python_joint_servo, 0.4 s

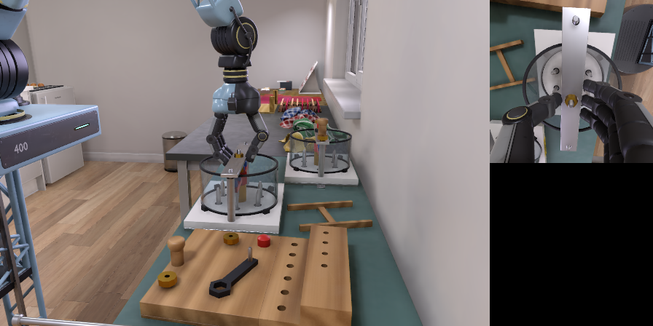R joints 4 30 33 124 -30 33 -131, 546 220 149, 2 1 -100, -100 -4 -2, 32, tips 0 -28 175, 30 27 178, 0 27 178, -30 27 178. Torso joints 528. Camera 731 -689 406, -18 94 -29, 98 18 -1
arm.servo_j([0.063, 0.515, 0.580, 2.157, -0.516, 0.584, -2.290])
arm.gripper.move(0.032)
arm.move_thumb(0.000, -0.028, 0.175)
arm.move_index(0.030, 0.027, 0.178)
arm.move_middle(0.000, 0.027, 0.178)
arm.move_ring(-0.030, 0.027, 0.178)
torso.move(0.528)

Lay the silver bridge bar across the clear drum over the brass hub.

arm.servo_j([0.053, 0.527, 0.570, 2.158, -0.529, 0.572, -2.281])
arm.gripper.move(0.036)
arm.move_thumb(0.000, -0.030, 0.176)
arm.move_index(0.030, 0.029, 0.178)
arm.move_middle(0.000, 0.029, 0.178)
arm.move_ring(-0.030, 0.029, 0.178)
